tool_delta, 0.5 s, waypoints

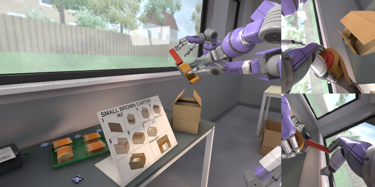R 273 -50 1070, -59 77 24, -74 -41 -54, 75, tips 15 2 124, 21 91 125, 4 92 126, -12 91 122. L 285 74 945, -83 54 12, -13 1 -99, 96, tips 15 4 124, 22 -113 117, 4 -111 123, -12 -109 121. Base. Camera 477, 0 22 98, 100 -2 0

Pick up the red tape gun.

R500534532504503499499t500500500i500501501m500500500r500500500 L484487523505488523490t496469500i498513504m500519502r502508502 B500500500
